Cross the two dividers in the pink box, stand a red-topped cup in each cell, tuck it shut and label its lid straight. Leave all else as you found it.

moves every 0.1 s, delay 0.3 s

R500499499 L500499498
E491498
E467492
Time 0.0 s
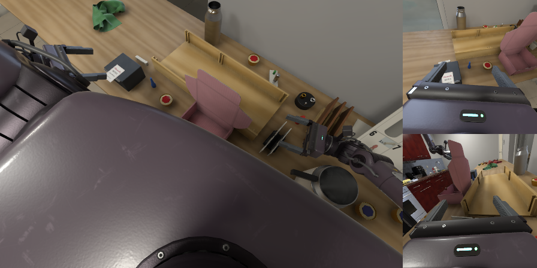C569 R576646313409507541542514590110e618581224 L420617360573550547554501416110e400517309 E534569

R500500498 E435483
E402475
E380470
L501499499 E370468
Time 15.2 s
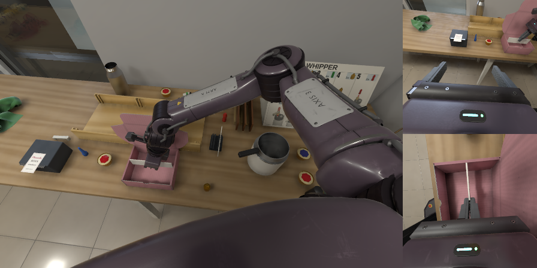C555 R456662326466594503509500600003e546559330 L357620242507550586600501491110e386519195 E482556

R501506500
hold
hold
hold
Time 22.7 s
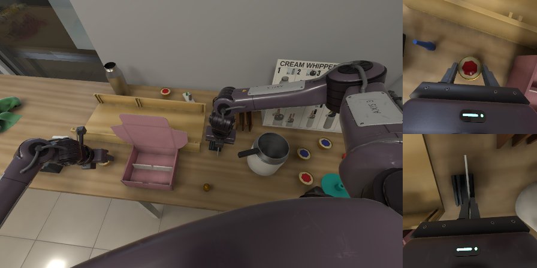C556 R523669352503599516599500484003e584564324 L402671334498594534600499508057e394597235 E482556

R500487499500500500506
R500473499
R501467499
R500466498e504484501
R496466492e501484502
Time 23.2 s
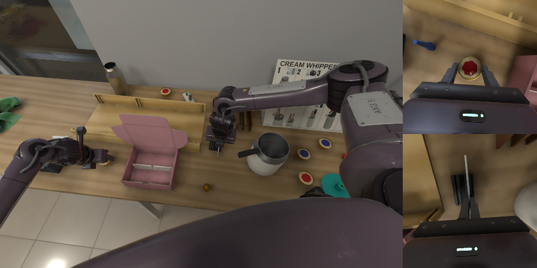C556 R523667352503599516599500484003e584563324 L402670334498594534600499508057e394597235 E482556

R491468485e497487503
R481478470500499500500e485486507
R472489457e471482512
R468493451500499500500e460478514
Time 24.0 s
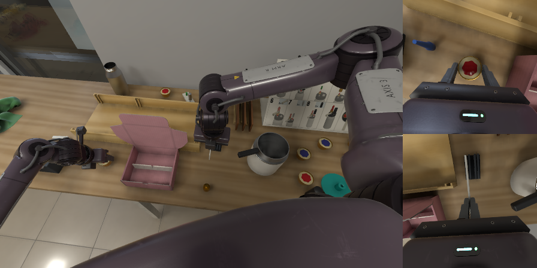C556 R511645334502599516599500485002e576548328 L402670334498594534600499508057e394597235 E482556

R455500469500499500500e440498496
R449504481
R446507493500498501500
R448509505500498501500
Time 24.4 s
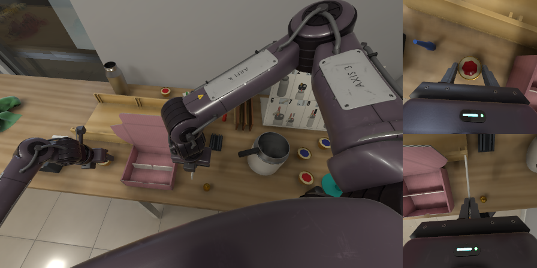C556 R495643315503599516599499487002e552541331 L402670334498594534600499508057e394597235 E482556

R453510512500498501500
R460508513
R468506511
R478505508500499500500
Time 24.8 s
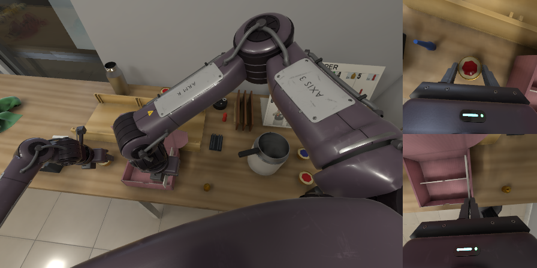C555 R472647311503599516599499489002e530545327 L403670334498594534600499508057e395597236 E482556

R486503506
R494501503
hold
R501499499501500501500
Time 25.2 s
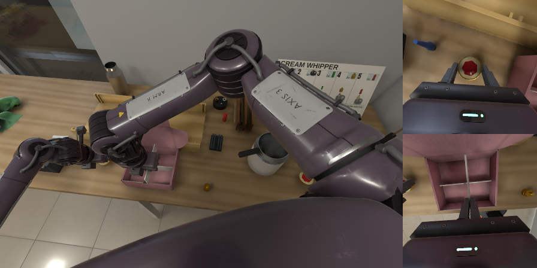C556 R458650316502599516600500490002e519549321 L403670334498594534600499508057e395597235 E482556

hold
hold
hold
hold
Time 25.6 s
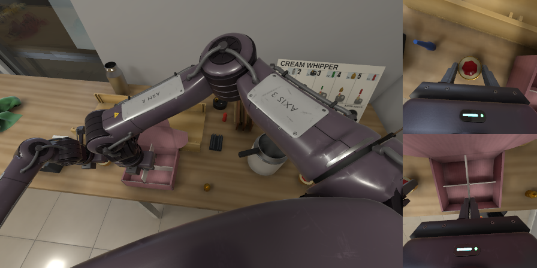C556 R455650317502599516600500491002e518549320 L403670334498594534600499508057e395597235 E482556

R502499500
R503499500
hold
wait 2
R502505503
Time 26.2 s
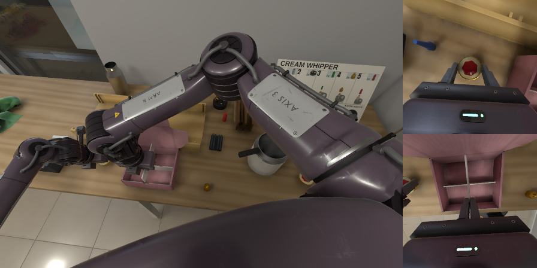C556 R455650317502599516600500491002e518549321 L403670334498594534600499508057e395597235 E482556

R503511507499500500500
R503514507
R502514504
R501514501
R501514500
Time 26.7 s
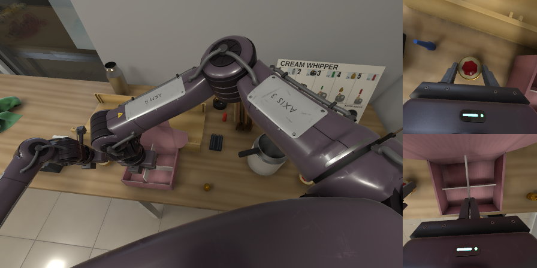C556 R455654319502599515600500491002e518550321 L403670334498594534600499508057e395597236 E482556

R502514499e494507496
R502513499e494508496
R501514499e498514497
R501514499e499518497
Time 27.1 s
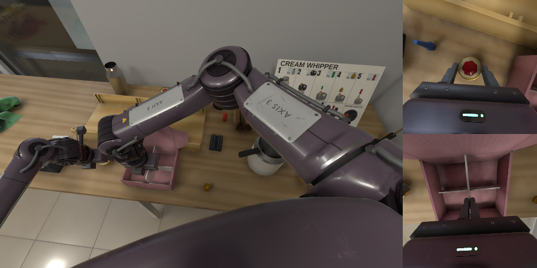C556 R455661320502599515600500491002e518554320 L403670334498594534600499508057e395597235 E482556

R502513500e499515497
R502511500500500500512e499511497
R501506499
hold
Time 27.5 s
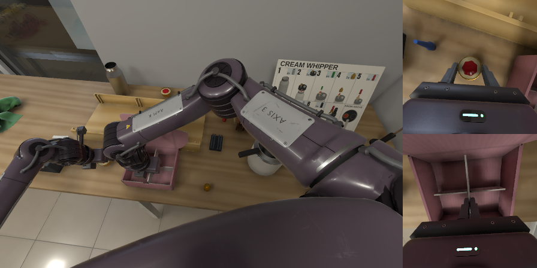C556 R455667320502599515600500491002e517560319 L403671334498594534600499508057e395597235 E482556

hold
hold
hold
R502486499 L501487499
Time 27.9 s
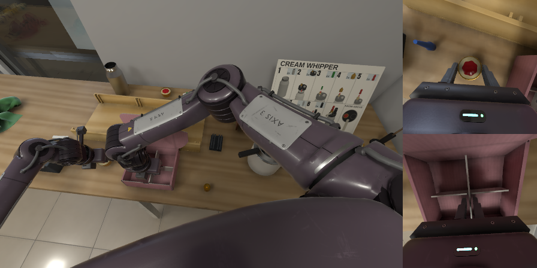C556 R455670320502599515600499491014e517562318 L403670334498594534600499508057e395597235 E482556

R502473499 L503475499
R504466498 L512469495
R511466496501499500510 L523468490500501500500e501500501
R529476490 L534469487e502501502
R547489485501499500519 L542473484500502501500e496494505
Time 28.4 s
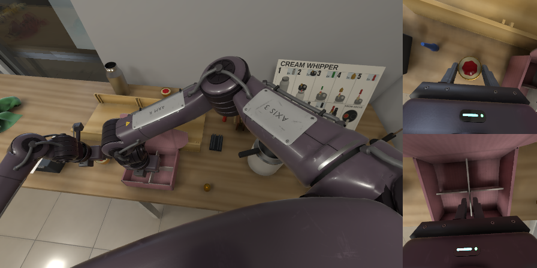C556 R456662320502599515600500491014e518559319 L404664334498594534600499508057e394596235 E482556

R555497482501498500500 L546476483500503501500e491486509
R557500481501498500510 L546480482500503500500e490482513
R557501481 L543490482499504500500e492483514
R557501481501499499508 L540500483499506500500e495486514
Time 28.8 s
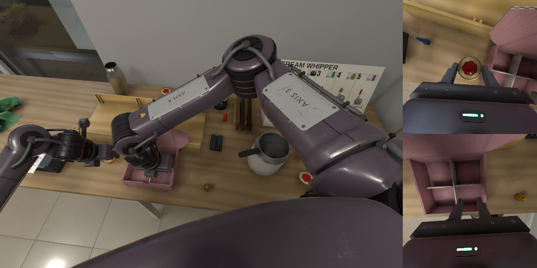C555 R467654316501599517600500493033e529552326 L417653329498594535600500506057e393595236 E482556

R557501482501498499500 L534507486500507499500e496488510
R557501484501498500507 L526512488500507499500e499495506
R558500487501498500500 L519510492500506500500
R559501490501498500506e550493498 L513507495500504500500
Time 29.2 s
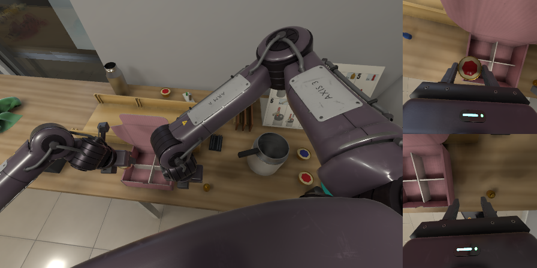C556 R494654307501598519600500495052e545551330 L437649321501594534600500498057e389588240 E482556

R560501494 L508504496
R559501497501499499504
R556501500501499499500
R553500502501499500500e580489459
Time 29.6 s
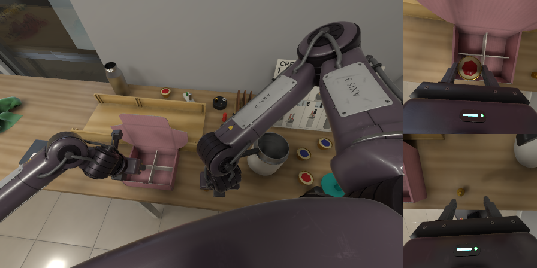C556 R517655303500598520600501498065e565549331 L443653318503594534600500491057e388587242 E482556

R546500503501499500500e577494447
R536500503e568508436
R531500504500499500500e559516427
R530500505500499500504
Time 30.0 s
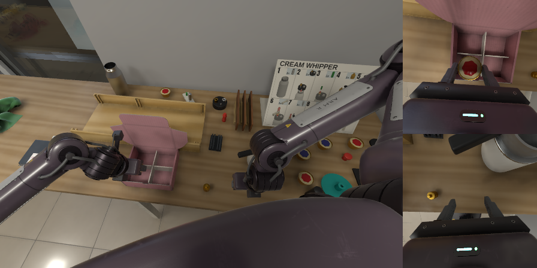C556 R544655303500598522600500500069e598546319 L444653318504594534600500491057e388587241 E482556

R533500505501499500500e535516416
R536500505e522507423
R541500505501499499507e511495437
R544500507e505487448
